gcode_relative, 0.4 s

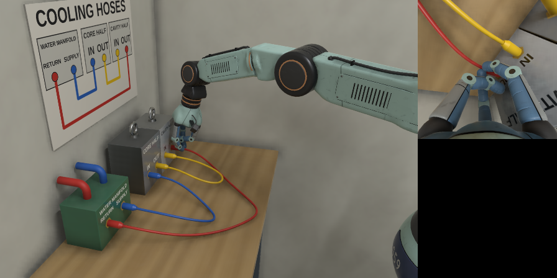R 607 -433 59, 23 -3 -97, 97 -12 23, 15, tips 0 23 113, 9 -7 143, -6 -9 142. Base. Camera 401 604 565, 10 -90 -41, -99 -11 0

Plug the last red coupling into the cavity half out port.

G91 G1 X3.7 Y0.2 Z-0.3 A0.0 B0.0 C0.0 S1.9
M100 (thumb) 0.0 0.1 1.4
M100 (index) -4.6 -3.4 -3.7
